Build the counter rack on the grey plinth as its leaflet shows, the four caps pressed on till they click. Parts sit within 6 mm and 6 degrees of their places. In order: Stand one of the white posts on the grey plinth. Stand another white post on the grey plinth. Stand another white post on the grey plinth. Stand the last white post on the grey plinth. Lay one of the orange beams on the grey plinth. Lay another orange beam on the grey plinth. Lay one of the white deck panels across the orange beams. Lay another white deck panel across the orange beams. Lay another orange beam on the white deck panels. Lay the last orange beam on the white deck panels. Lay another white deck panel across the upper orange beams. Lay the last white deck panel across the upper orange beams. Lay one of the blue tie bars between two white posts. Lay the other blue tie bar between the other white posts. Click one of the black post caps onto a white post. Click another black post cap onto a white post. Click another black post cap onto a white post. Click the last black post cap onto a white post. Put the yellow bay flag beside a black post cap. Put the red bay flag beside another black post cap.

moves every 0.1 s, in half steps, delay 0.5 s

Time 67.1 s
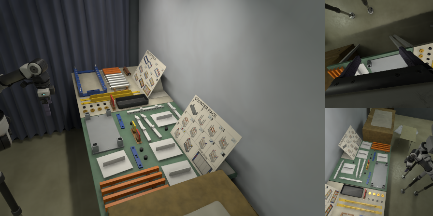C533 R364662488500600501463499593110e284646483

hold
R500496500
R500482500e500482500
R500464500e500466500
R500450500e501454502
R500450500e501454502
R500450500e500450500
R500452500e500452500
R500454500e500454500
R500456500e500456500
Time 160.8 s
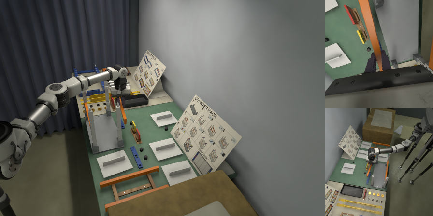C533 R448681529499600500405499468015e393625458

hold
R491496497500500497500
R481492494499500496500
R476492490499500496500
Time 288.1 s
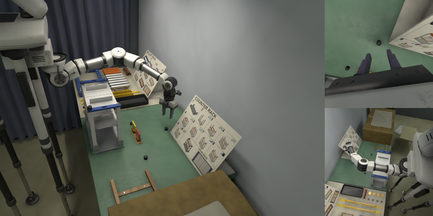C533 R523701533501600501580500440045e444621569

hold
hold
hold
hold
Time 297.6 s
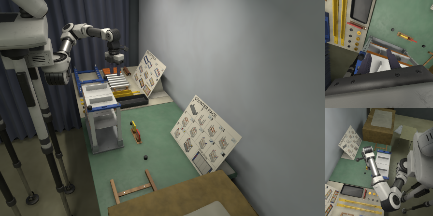C533 R441642555500600500585500448044e367595606

R549568410500488500500e606510453
R549568410502488499500e603512448
R549568412499488498500
R549568412499488498500
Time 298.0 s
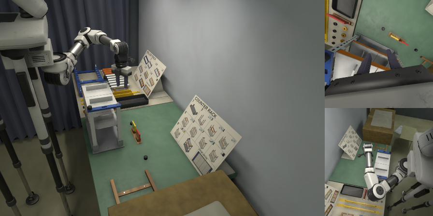C533 R453654538500600500590500456044e392601605

R549568412499486498500
R549570410499486498500
R549570410499488498500
R550570411500488500500
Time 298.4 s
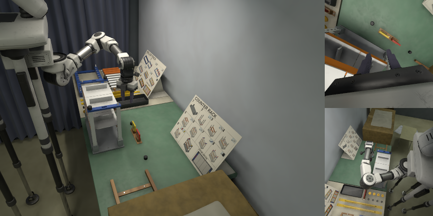C533 R463668520500600501593500464044e413604595

R549568412500488500500e565532415
R549568412499488498500
R549568412500488497500
R550570414500488497500
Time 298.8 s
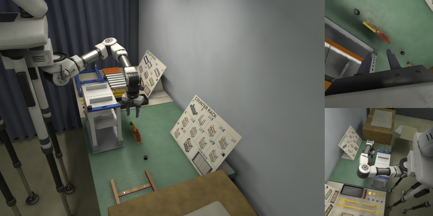C533 R474684500500600500596500473044e436611578

R546572422499488498500
R539572434499490498500
R525562458
R512548482
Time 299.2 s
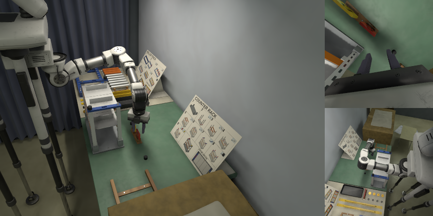C533 R482695484500600500598500480044e446616564

R505526497
hold
hold
hold
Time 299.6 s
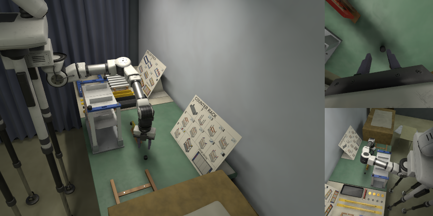C533 R491709469500600500599500488044e454626547

hold
R501522502
R501542502
R500548500
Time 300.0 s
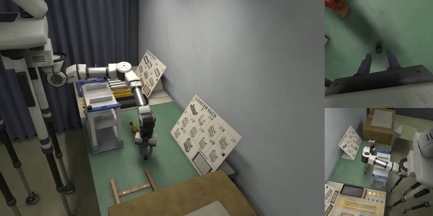C533 R493716466501600500599499489044e455630543

R499534498
R500518500
hold
R500500500
R500500500499500498460
